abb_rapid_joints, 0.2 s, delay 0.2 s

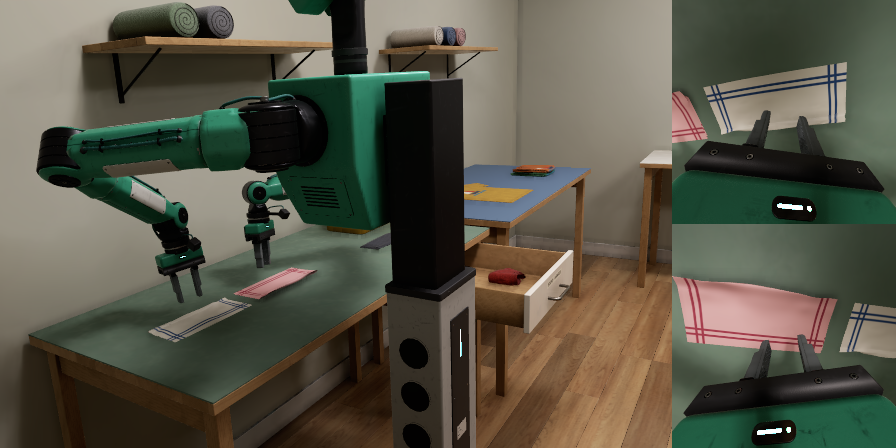R joints 54 41 -75 102 68 -86 40, 519 -174 875, -9 7 -99, -32 94 10, 40. L joints 88 30 -121 101 90 -57 50, 511 120 874, -11 -7 -99, 34 94 -10, 40. Torso joints 737. Base. Camera -652 1056 1387, 57 -79 -24, -82 -58 -6
T_ROB_R: MoveAbsJ [53.9,40.6,-74.6,102.3,68.5,-85.9,39.6], vmax, fine, tool0;
T_ROB_R: g_MoveTo 39.9;
T_ROB_L: MoveAbsJ [88.3,29.6,-121.3,101.3,89.5,-57.1,50.1], vmax, fine, tool0;
T_ROB_L: g_MoveTo 39.9;
Set_torso [737.0];
Set_base [0.0,0.0,0.0];

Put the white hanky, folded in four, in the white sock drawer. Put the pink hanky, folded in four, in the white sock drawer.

T_ROB_R: MoveAbsJ [51.1,45.7,-73.6,108.3,61.1,-85.8,58.3], vmax, fine, tool0;
T_ROB_L: MoveAbsJ [89.3,25.1,-122.8,105.4,79.9,-58.4,83.2], vmax, fine, tool0;
Set_torso [739.0];
